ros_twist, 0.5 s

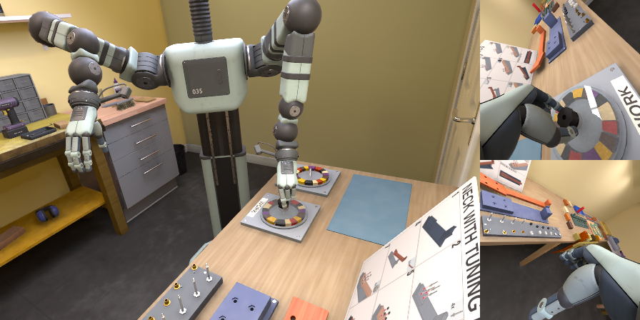R 519 -233 272, 0 0 -100, 100 0 0, 81, tips 13 -10 103, 18 89 104, 3 90 105, -11 90 102. L 437 205 52, 0 0 -100, -99 10 0, 16, tips 13 -19 104, 12 -58 105, 6 -37 53, -8 -36 48. Base. Camera 1124 117 526, -90 -3 -43, 1 100 -9

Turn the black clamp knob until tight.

right_twist: {linear: {x: 0.000, y: 0.002, z: 0.000}, angular: {x: 0.00, y: 0.00, z: 0.00}}
right_gripper: {position: 0.081}
right_thumb: {thumb_x: 0.000, thumb_y: 0.000, thumb_z: 0.000}
right_index: {index_x: 0.000, index_y: 0.000, index_z: 0.000}
right_middle: {middle_x: 0.000, middle_y: 0.000, middle_z: 0.000}
right_ring: {ring_x: 0.000, ring_y: 0.000, ring_z: 0.000}
left_twist: {linear: {x: 0.002, y: 0.000, z: 0.001}, angular: {x: 0.00, y: -0.03, z: -1.30}}
left_gripper: {position: 0.001}
left_thumb: {thumb_x: 0.002, thumb_y: -0.009, thumb_z: -0.003}
left_index: {index_x: 0.001, index_y: 0.009, index_z: -0.004}
left_middle: {middle_x: 0.000, middle_y: -0.002, middle_z: -0.002}
left_ring: {ring_x: 0.000, ring_y: -0.002, ring_z: -0.002}
cmd_vel: {linear: {x: 0.000, y: 0.000}, angular: {z: 0.000}}
